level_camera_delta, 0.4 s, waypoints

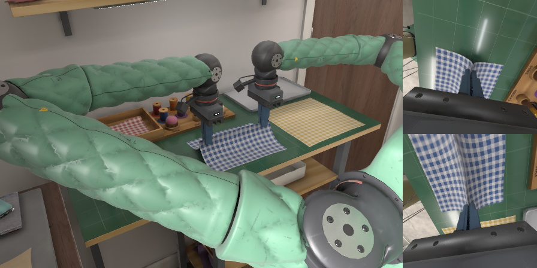R 173 519 915, 0 100 -1, -48 0 88, 2. L -3 520 825, 0 100 0, -48 0 88, 2. Base. Camera 574, -2 52 85, 100 4 0

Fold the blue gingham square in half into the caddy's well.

R500448500501500500503 L499446500500500500503 B500500500
